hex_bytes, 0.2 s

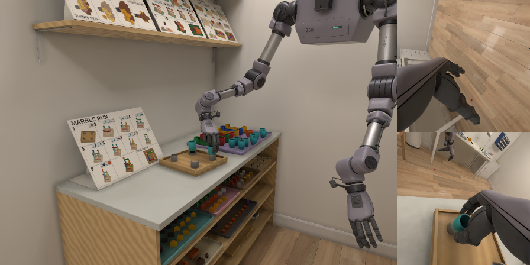R 68 403 1307, -1 100 -1, 32 0 -95, 48, tips 15 15 124, 23 78 125, 5 78 125, -12 41 59, -27 39 53. L 575 563 848, 54 84 -4, 53 -31 79, 96, tips 15 12 123, 26 -105 124, 5 -106 125, -16 -106 122, -40 -102 103. Base. Camera 1224, 0 24 97, 100 0 0

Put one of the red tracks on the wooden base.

8008007FA80080080078580080E8018008008008007F08008017F881E8037F7819800800800800800800000800800800800800800800800800800800800800800800800800800
